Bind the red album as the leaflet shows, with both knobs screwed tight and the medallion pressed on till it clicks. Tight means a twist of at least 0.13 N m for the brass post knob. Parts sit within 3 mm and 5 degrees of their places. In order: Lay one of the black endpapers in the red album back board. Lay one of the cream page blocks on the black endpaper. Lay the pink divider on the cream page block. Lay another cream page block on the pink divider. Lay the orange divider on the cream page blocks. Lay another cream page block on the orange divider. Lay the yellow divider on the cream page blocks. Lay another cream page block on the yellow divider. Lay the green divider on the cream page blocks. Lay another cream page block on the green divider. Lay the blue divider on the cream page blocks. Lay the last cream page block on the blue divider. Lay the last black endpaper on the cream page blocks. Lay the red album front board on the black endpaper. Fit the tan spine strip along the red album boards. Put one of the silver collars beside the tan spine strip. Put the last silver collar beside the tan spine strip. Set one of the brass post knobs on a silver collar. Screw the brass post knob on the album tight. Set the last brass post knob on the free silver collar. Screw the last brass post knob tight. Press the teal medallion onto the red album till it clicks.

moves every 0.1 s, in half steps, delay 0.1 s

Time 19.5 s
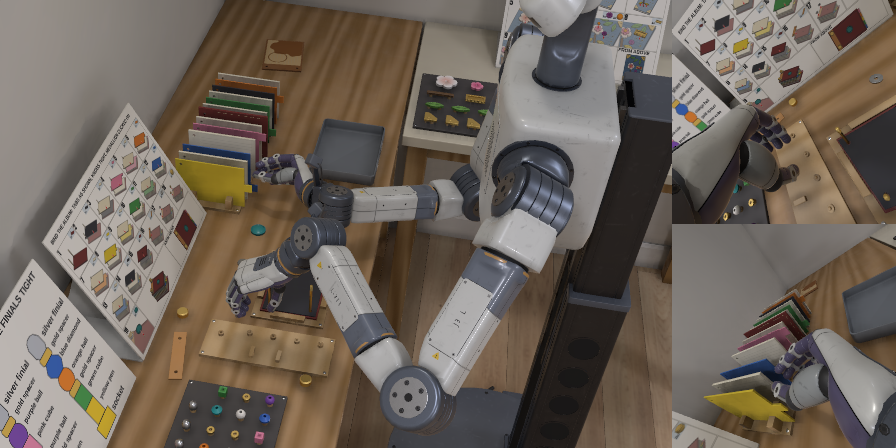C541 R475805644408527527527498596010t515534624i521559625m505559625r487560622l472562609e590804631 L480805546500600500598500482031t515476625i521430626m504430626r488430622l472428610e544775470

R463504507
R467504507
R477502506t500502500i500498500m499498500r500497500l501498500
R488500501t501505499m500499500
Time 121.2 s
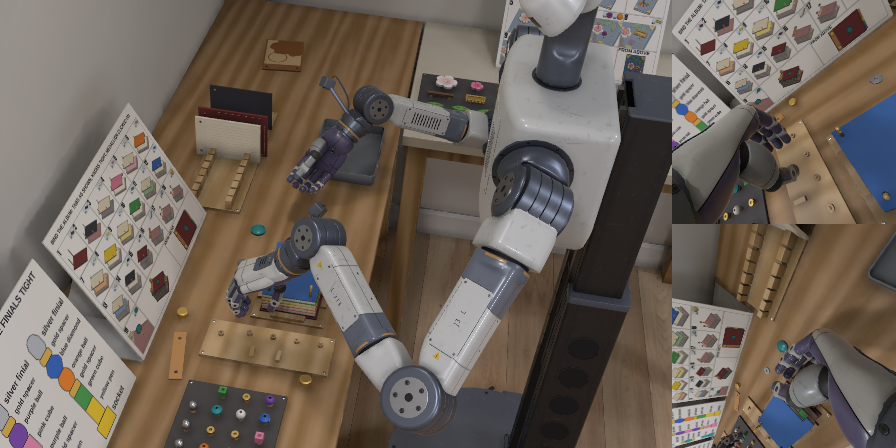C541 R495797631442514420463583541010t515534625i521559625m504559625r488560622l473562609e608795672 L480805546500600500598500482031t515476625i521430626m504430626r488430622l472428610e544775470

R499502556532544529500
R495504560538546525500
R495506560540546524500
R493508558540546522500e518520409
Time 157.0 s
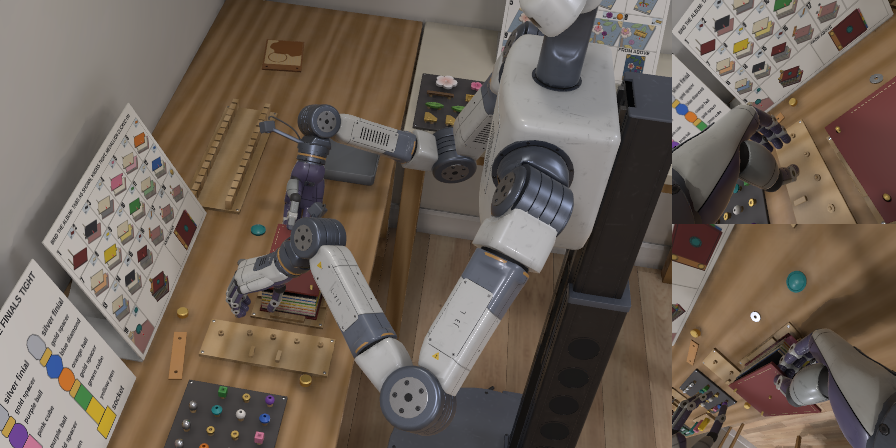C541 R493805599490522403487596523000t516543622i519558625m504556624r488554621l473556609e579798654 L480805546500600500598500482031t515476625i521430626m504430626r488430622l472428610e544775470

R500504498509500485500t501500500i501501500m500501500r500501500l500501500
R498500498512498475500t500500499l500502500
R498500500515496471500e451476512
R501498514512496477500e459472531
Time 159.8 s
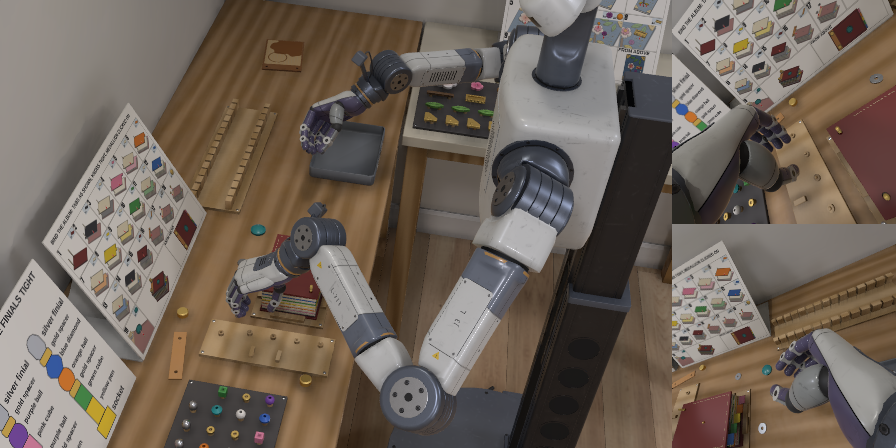C541 R504787644472559424416523549020t515529624i521564626m504565625r488565621l473567609e614767702 L480805546500600500598500482031t515476625i521430626m504430626r488430622l472428610e544775470

R508492521548456506500t500498500i500502500m500502500r500502500
R508492521548456506500m500501500
R508494521546456506500t500498500i500502500m500502500r500502500l499502500
R508494521547454508500
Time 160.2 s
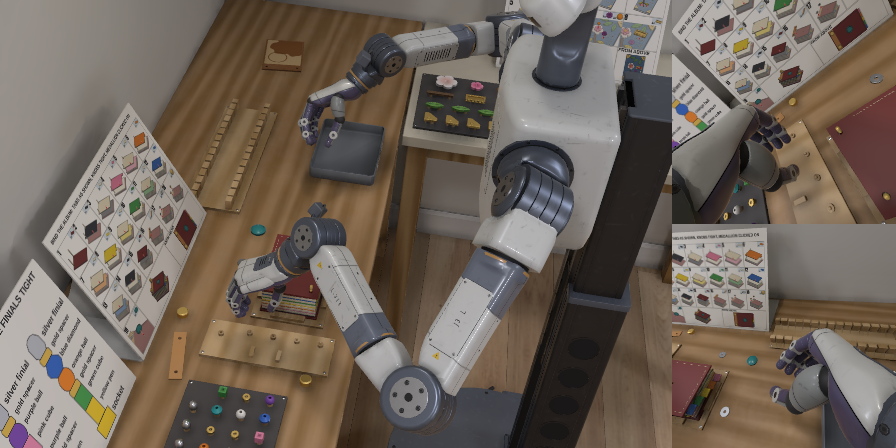C541 R506786648489580441404506526024t515527624i521567626m504566625r488567621l473568609e609754709 L480805546500600500598500482031t515476625i521430626m504430626r488430622l472428610e544775470

R510494519547454508500t501498500i500502500m500502500r500502500l500502500
R511494517548456506500
R511494517546456506500t500498500i500502500m500502500r500502500l500502500
R511494517546456506500r500501500
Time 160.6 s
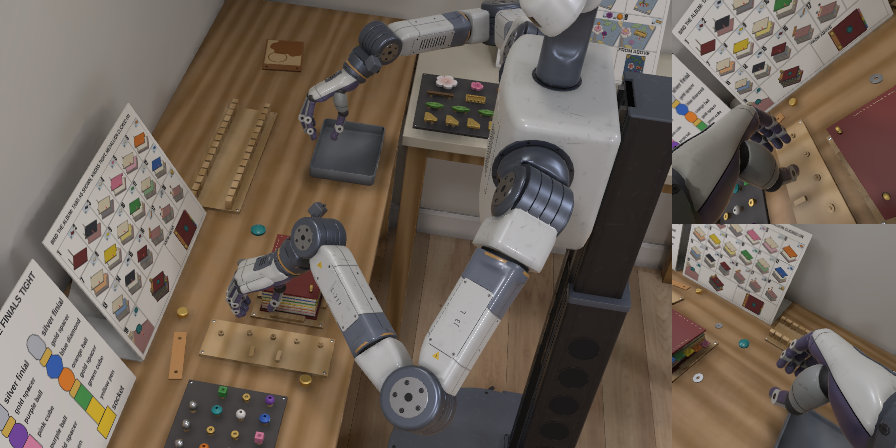C541 R509786653499595468400498497028t515525624i521569626m504568625r488569621l473571609e605748712 L480805546500600500598500482031t515476625i521430626m504430626r488430622l472428610e544775470

R511496517546456506500r500501500
R509496513540464505500t500499500l500501500
R507498511528474504500
R503500506516486501500
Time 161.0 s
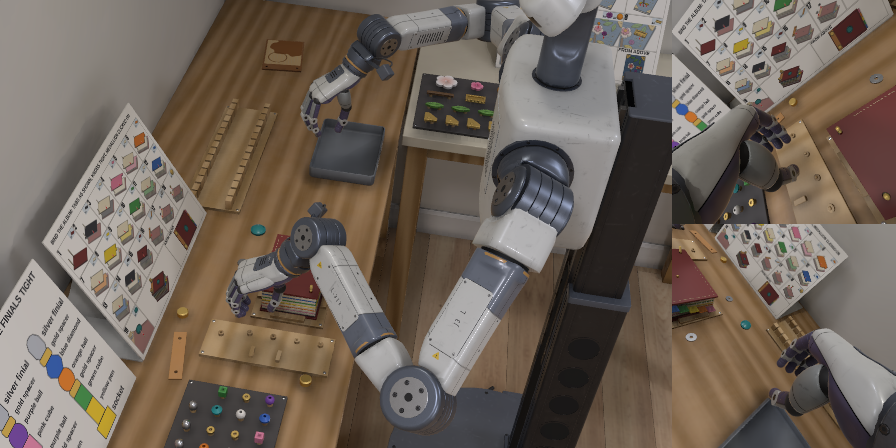C541 R511785657500600496405499470031t515524624i521570626m504570625r488570621l473572609e602746712 L480805546500600500598500482031t515476625i521430626m504430626r488430622l472428610e544775470

hold
R500500500
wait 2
Lt500501500i500498500m500501499
Lt500509501i499490502m500510493r500505498l500501499
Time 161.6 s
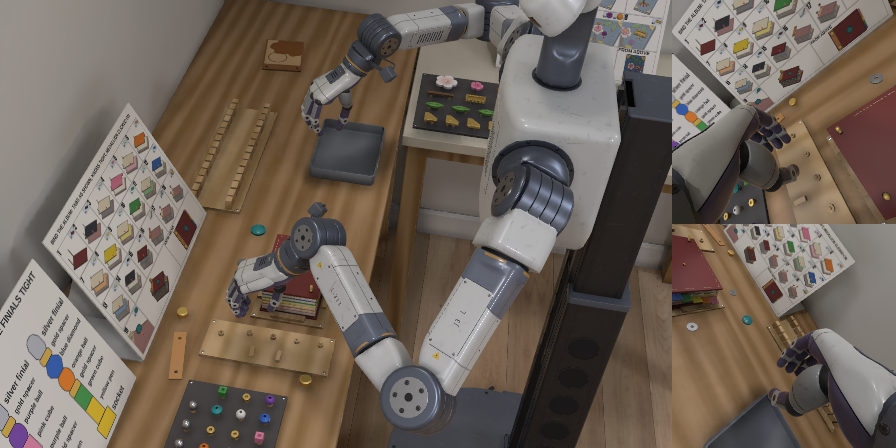C541 R511785658500600500406500466031t515524624i521570626m504570625r488570621l473572609e602746713 L480805546500600500598500482031t515476625i521430626m504430626r488430622l472428610e544775470

Lt500521501i497477501m501522477r501522485l503514495
Lt500530499i495472499m501523462r502528467l506529480
Lt500528497i495475496m501514462r502524453l506530463
Li498486496m500504476r501508463l503518458
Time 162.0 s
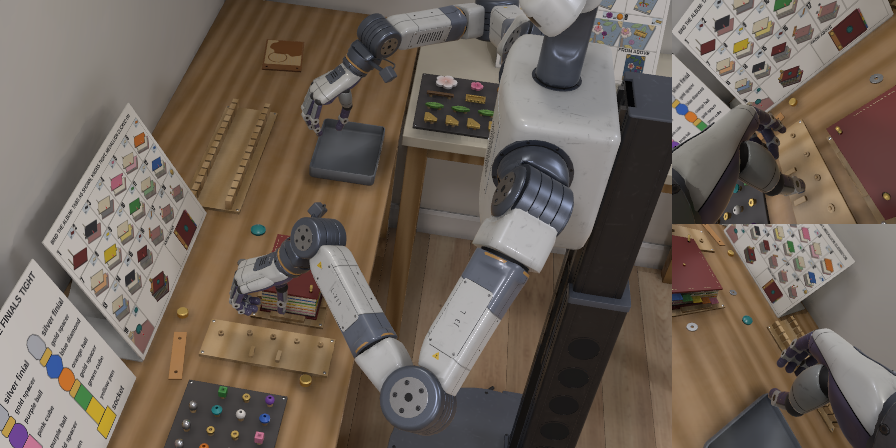C541 R511785658500600500406500466031t515524624i521570626m504570625r488570621l473572609e602746713 L480805546500600500598500482056t515500625i518404627m505454595r489456597l477451597e544775470

Li498494498m501501490r501501479
Lt501502500m501501494
Lr500500498l500499496
Lm500500497r500500498
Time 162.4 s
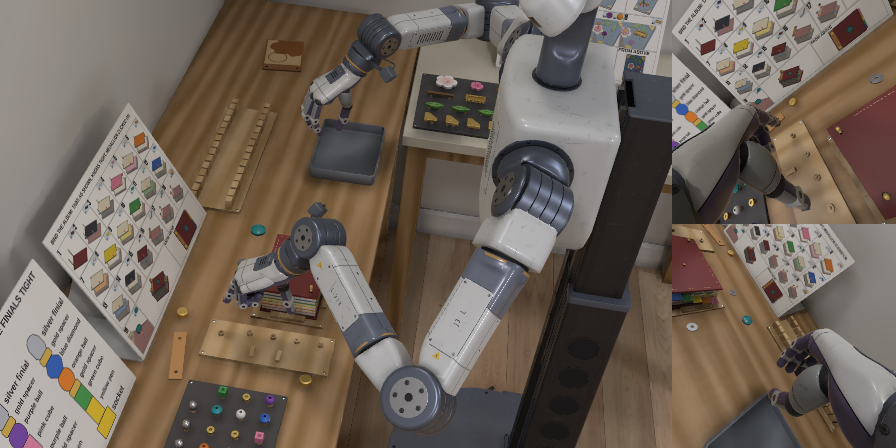C541 R511785658500600500406500466031t515524624i521570626m504570625r488570621l473572609e602746713 L480805546500600500598500482072t515513623i515394623m506456576r490460568l478461561e544775470

L492498497500498500500t500488502i500512502
L477492492500494500500
L445490481500488500500t500487501i500513501
L410490468500482500500t500491497i500511492
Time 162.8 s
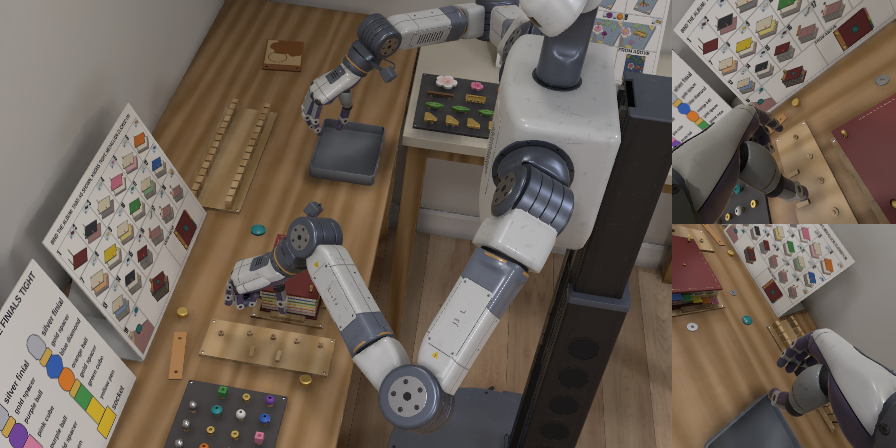C541 R511785658500600500406500466031t515524624i521570626m504570625r488570621l473572609e602746713 L477804545500600500599500485056t515502625i515405626m506456575r490460566l478461560e543774470

L391500461500480500500t500491492i500511488
L387510458500480500500t500489485i501511483
L401528463500484502500t500490485i501510489
L424550473500488502500t501489489i501509494e482502521
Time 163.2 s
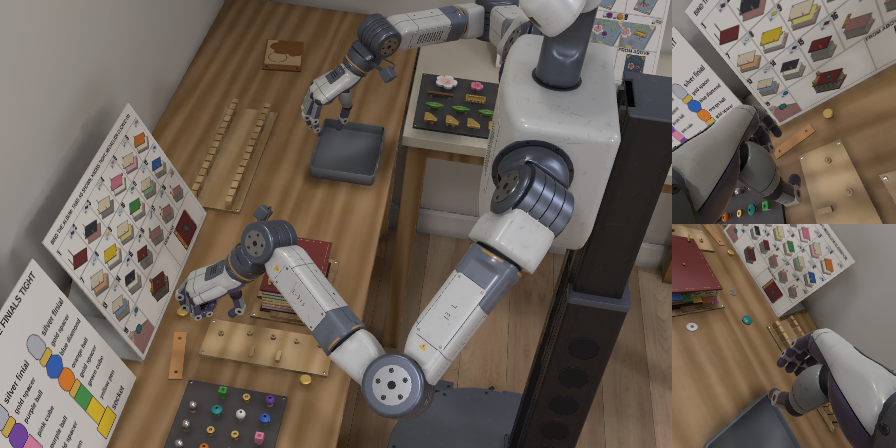C541 R511785658500600500406500466031t515524624i521570626m504570625r488570621l473572609e602746713 L457804537501600500600499498034t516488614i516421611m506456575r490460566l478461560e536773475

L448568479t500495495i500503499
L457578484500496502500t500498498i500503499
L469572487t500498499i500502499m500500499
L477558492t501493498i501508497m500500497r500500498l501500498
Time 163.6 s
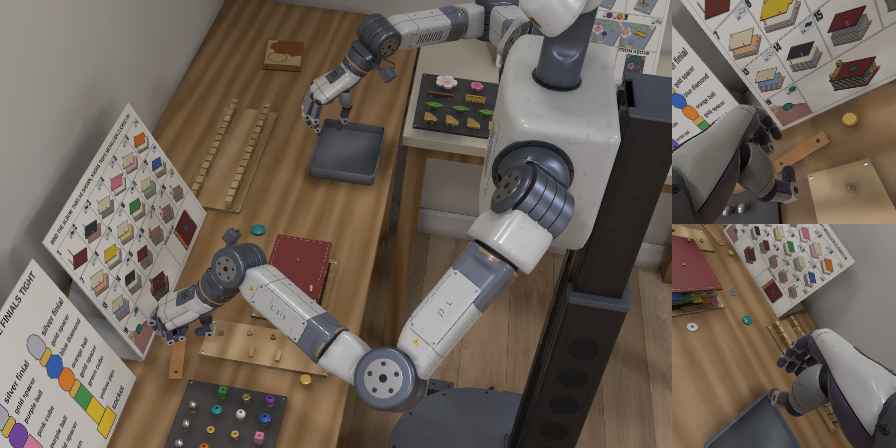C541 R511785658500600500406500466031t515524624i521570626m504570625r488570621l473572609e602746713 L446817533500600500600500502024t516481607i517427608m506456575r490460566l478461560e534774479

L486534495t500498500i500502500m500500499r499500500l501500500
L494514497t501493498i501507498m500500498r500500498l501500498
Lt500501501i499496502m500500502r500500501l500500501
hold
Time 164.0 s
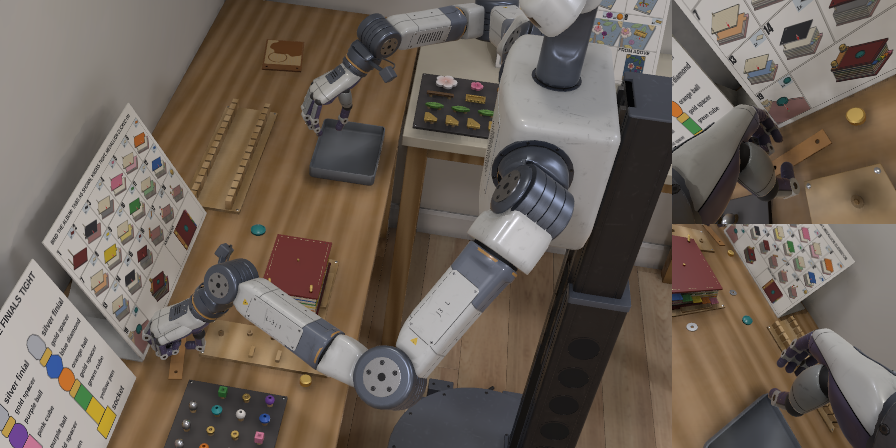C541 R511785658500600500406500466031t515524624i521570626m504570625r488570621l473572609e602746713 L443823532500600500600500502015t516475605i518433606m506456572r490460565l479461559e534776481

hold
L500510502500498500500
L502518502500496500500
L502528502
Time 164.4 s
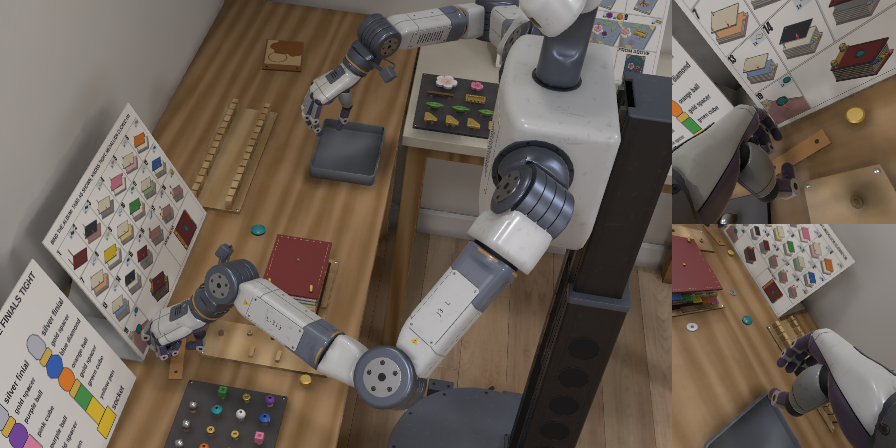C541 R511785658500600500406500466031t515524624i521570626m504570625r488570621l473572609e602746713 L443824533500600500600500503020t516477606i517428608m506456574r490460566l479461560e534776482

L500528500
L500526500
L500520500
L502514500
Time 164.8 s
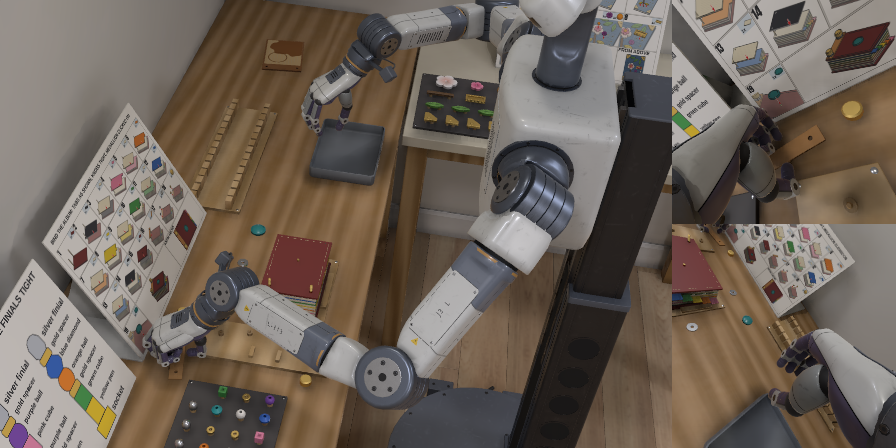C541 R511785658500600500406500466031t515524624i521570626m504570625r488570621l473572609e602746713 L443829533500600500600500504020t516478606i517428608m506456574r490460566l479461560e535778483

Lt501495500i501505500
hold
Li501505500
Li501505500
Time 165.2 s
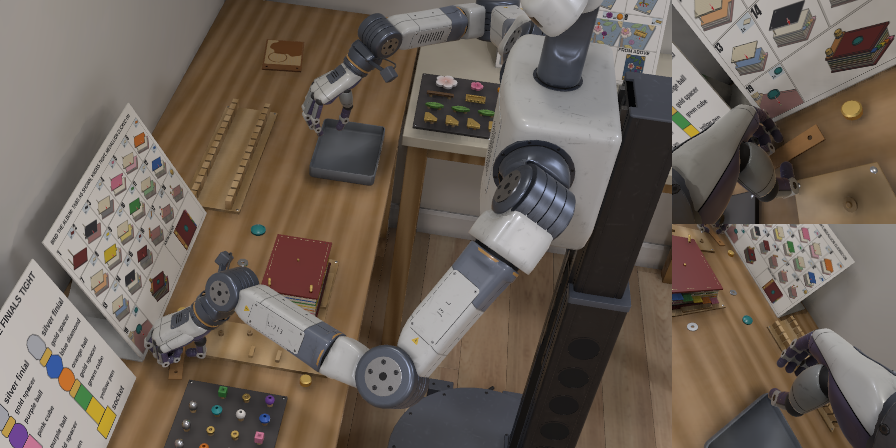C541 R511785658500600500406500466031t515524624i521570626m504570625r488570621l473572609e602746713 L443829533500600500600500504016t516475606i517432608m506456574r490460566l479461560e535778483

Li500505500
Lt502498501i500505500
Lt502497501i500505500
Lt503496501i501505500
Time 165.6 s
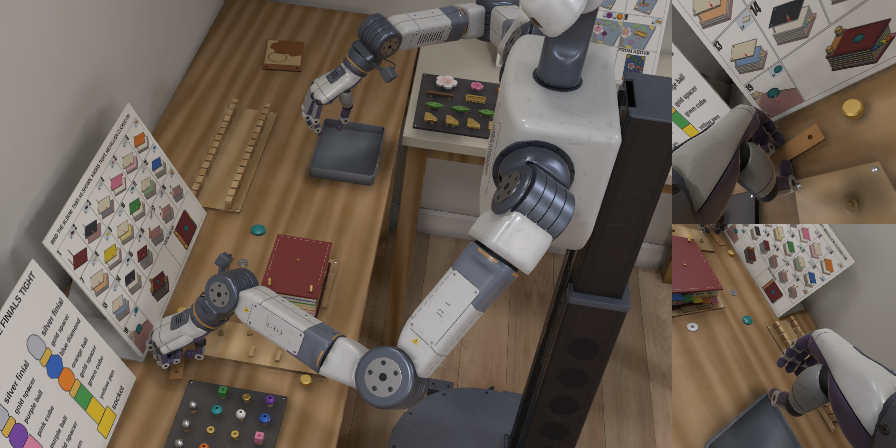C541 R511785658500600500406500466031t515524624i521570626m504570625r488570621l473572609e602746713 L443829532500600500600500504011t515473607i518438608m506456574r490460566l479461560e535778483

Lt502499499i500502499
Lt502496498i501505497m500500498r500500498l500500498
Lt502493496i501508495m500500497r500500497
Lm500500497l501500497
Lm500500497r500500497
L500508502m500500497r500500497l501499498
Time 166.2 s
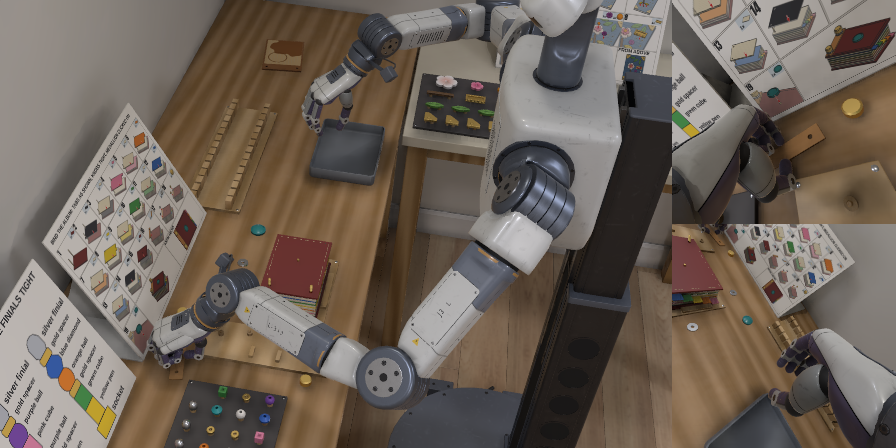C541 R511785658500600500406500466031t515524624i521570626m504570625r488570621l473572609e602746713 L444829532500600500600500504010t515472607i518437608m506456571r490460563l479461557e535778483

Lm500500497l501500498
Lm500500497r500500497l500500498
hold
Lm500500497r500499497l500500498
L500506502
L500502502m500500497r500499498l500499498
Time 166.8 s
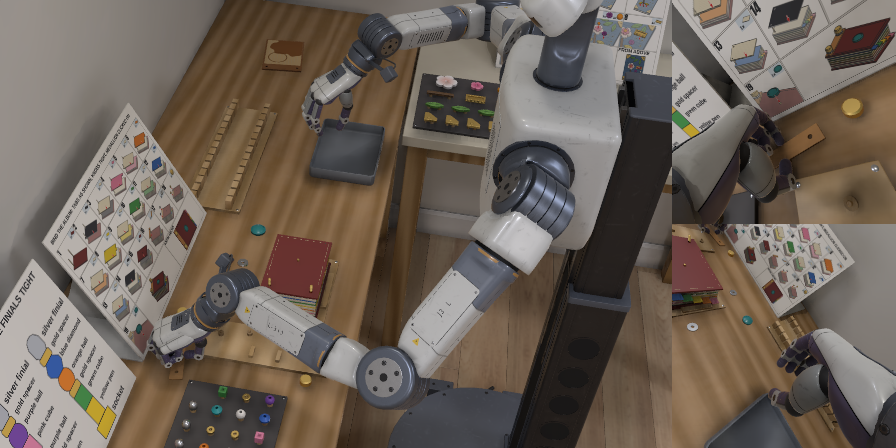C541 R511785658500600500406500466031t515524624i521570626m504570625r488570621l473572609e602746713 L444829532500600500600500504010t515472607i518437608m506456567r490460559l479460554e535778483

L504488504500502500500
L511468509500506500500
L527438518500514500500m500499499r499499499l500499499
L546406530500526500500t500496497i501507497m500499499
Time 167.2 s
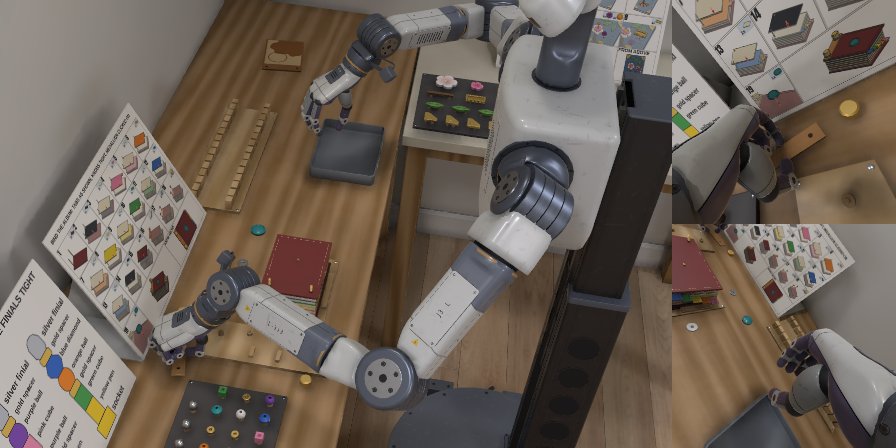C541 R511785658500600500406500466031t515524624i521570626m504570625r488570621l473572609e602746713 L444827533500600500600500502010t517471607i518437608m506456564r490459557l478459552e535778482

L559394539500538500500t499499498i501505498r499498499e498464456
L565404542500546500500t499498498e498460456
L565432542500554498500t499497498i501507497r500499500
L563462542500560498500t499496498
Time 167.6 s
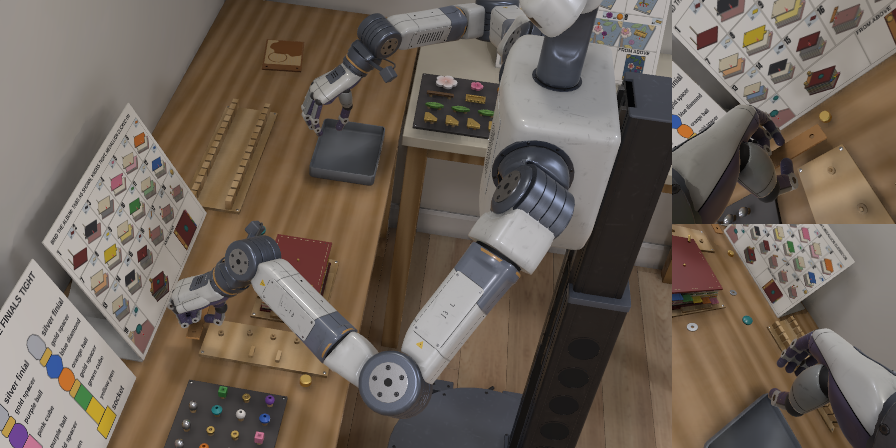C541 R511785658500600500406500466031t515524624i521570626m504570625r488570621l473572609e602746713 L454809540499600500598501480010t517472606i518437609m506455563r490457556l478458551e535772475

L559488539500564498500t500495497i502508496
L559498539500566498500t500494497i502509496
L559500539500566498500t500494496i502509495
L559500539502566500500
